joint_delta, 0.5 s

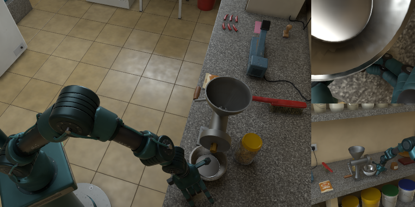R joints 34 37 101 -3 21 63, 578 -357 855, 33 -16 -93, -11 -99 13, 18, tips 0 -23 127, 35 97 133, 12 14 130, -12 13 130, -35 97 133. Camera 282 -603 1867, 28 53 -80, 89 -46 0

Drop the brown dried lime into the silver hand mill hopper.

R509475516498509492485t500504500i500495504m500497499r500499500l500491507
